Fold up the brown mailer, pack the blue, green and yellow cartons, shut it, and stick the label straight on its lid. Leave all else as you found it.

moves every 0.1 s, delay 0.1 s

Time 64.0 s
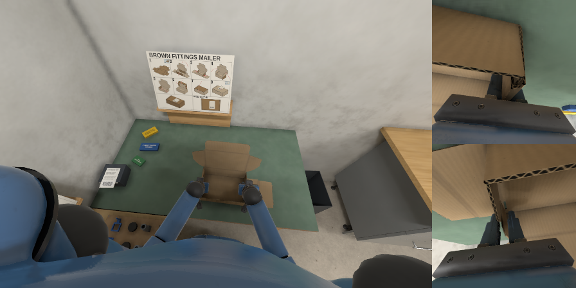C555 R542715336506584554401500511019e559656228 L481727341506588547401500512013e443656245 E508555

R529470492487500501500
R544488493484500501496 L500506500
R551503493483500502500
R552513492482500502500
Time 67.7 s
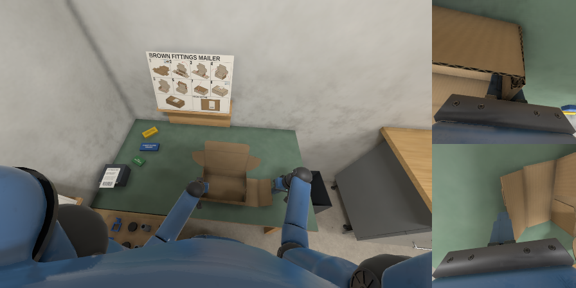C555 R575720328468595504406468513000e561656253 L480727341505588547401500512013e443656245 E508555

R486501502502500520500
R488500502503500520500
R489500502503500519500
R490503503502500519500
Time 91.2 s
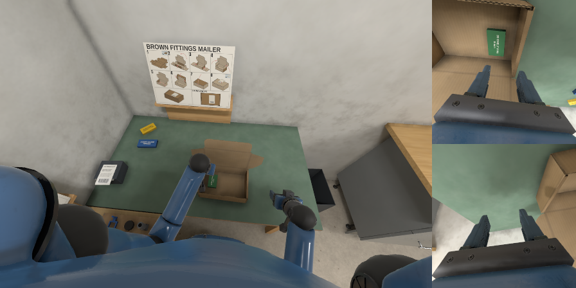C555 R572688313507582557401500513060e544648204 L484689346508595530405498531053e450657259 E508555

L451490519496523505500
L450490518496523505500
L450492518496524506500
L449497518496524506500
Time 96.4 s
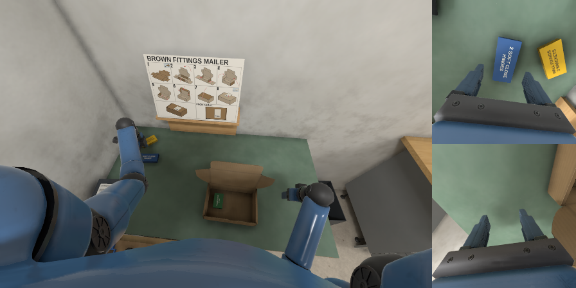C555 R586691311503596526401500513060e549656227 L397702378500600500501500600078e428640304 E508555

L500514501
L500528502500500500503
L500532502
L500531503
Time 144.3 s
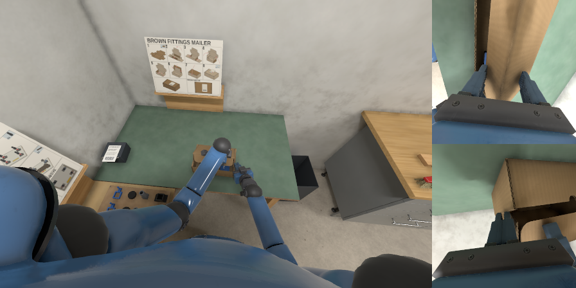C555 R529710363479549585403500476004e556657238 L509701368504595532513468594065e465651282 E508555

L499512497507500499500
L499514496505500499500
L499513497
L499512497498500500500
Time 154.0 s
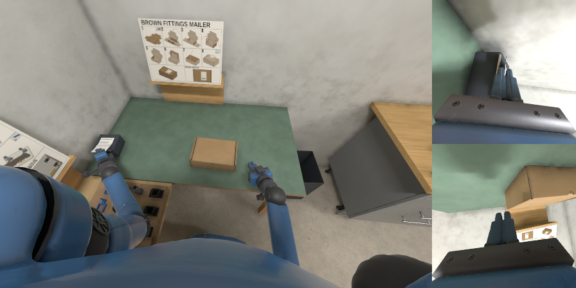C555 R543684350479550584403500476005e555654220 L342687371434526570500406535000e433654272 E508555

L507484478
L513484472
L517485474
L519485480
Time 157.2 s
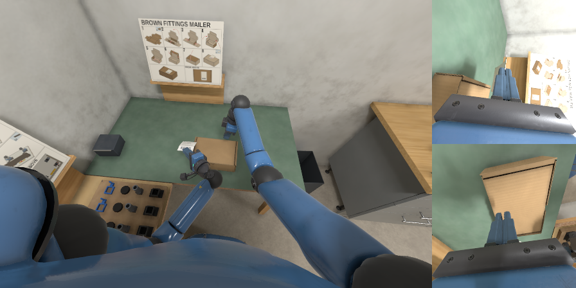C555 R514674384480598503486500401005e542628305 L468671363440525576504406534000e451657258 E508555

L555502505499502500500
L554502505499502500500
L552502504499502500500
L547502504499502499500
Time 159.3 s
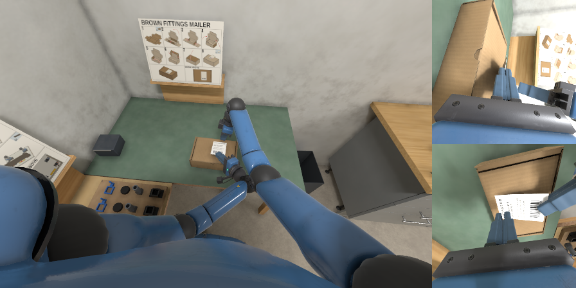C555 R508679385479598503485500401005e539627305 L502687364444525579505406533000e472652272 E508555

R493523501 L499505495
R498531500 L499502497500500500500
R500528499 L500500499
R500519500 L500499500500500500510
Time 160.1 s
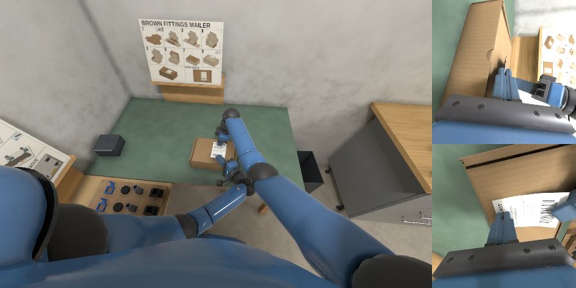C555 R506692386479598504485500401004e538626307 L502689364445525579505406533007e472652273 E508555

hold
L500500499
L498499490
L496498479
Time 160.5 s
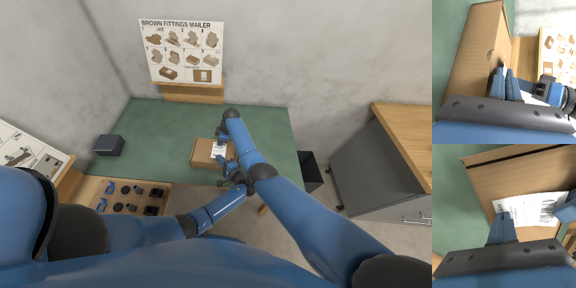C555 R506692386479598504485500401004e538626307 L502689362445525579505406533007e471653271 E508555

L495502472
L495510471
L497522485
R500507498 L499533499
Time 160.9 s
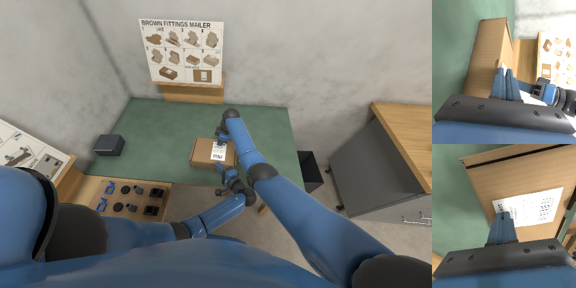C555 R506692386479598504485501401004e538626307 L500691351445525580505406533007e466654266 E508555

R498507490 L502521506
R497507479
R496508472 L500501501
R495508470
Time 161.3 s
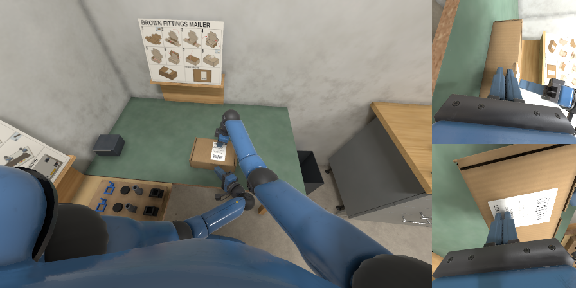C555 R505692381479598505485502401006e538633300 L500698351444525579505406533007e469654267 E508555

R495508470
R496508471
R496508472
R496508473
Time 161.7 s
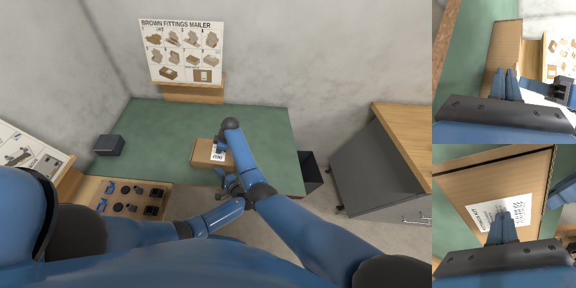C555 R503692371479598505485502401006e539640290 L500698351444525579505406533006e469654268 E508555

R498507482
R500504491497500500511 L498498500500500500515
R501488495498501500500 L489491494
R505471497499504500526 L479483487500500500529
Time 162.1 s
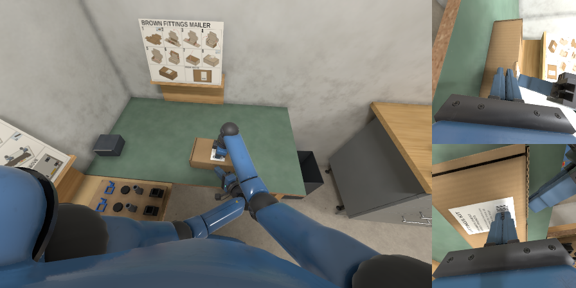C555 R503692365479598504485500401007e540642287 L500698350445525579505406533007e466654266 E508555

R516464497500509501500 L473478487
R528470495500513501517 L470476493500500500536
R537480494501515501500 L469476497
R542487495501516501514 L470477500501500501521
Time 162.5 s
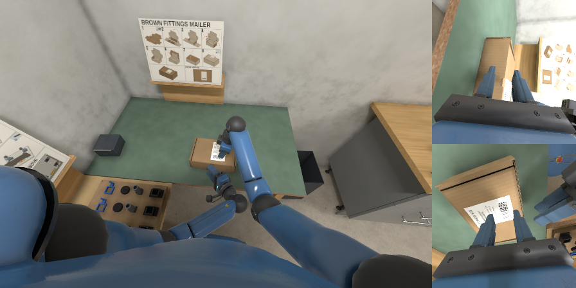C555 R512678364479597508470501405045e545645284 L488688346445526579505406534049e452657258 E508555

R544491495500516501500 L470477501
R540492496500515501500 L471479500
R524495497501509500500 L482487499
R508498498 L494495499
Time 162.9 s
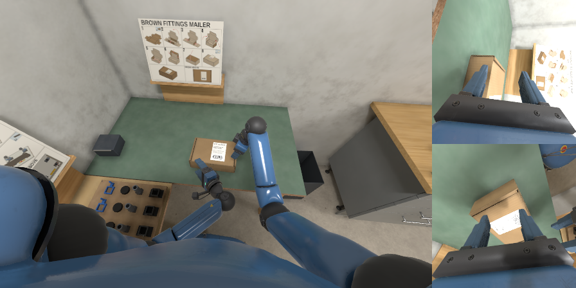C555 R529674361480597514449501414059e550648279 L475679346445525579505406534063e443656251 E508555

hold
hold
hold
hold
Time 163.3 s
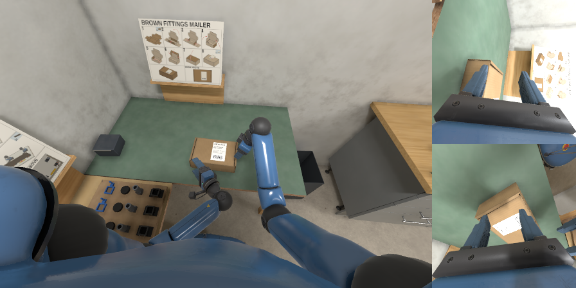C555 R530674361480597514448502414059e550648279 L474678346445525580505406533063e443656251 E508555

L500500500
hold
hold
hold
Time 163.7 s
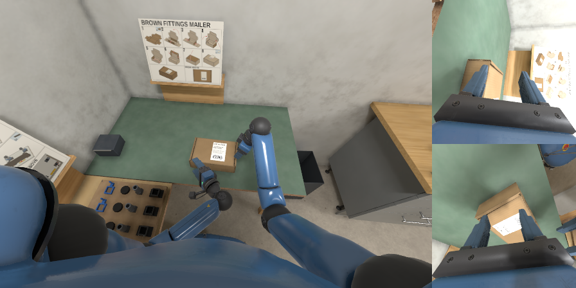C555 R530674361480597514449502414059e550648279 L474678346445525580505406533063e443656252 E508555

hold
hold
hold
L500500500
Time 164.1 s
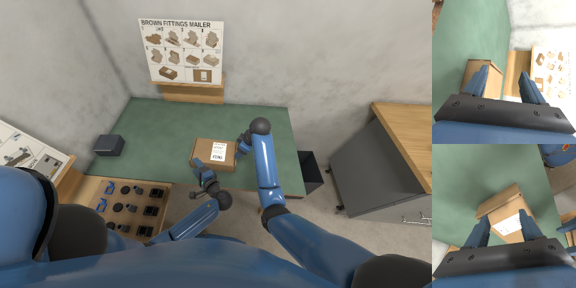C555 R530674361480597514449502414059e550648279 L474678346445525580505406533063e443656252 E508555

hold
hold
hold
hold
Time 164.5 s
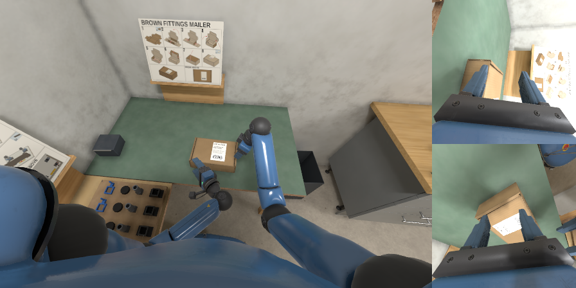C555 R530674361480597514449502414059e550648279 L475678346445525580505406533063e443656252 E508555

done
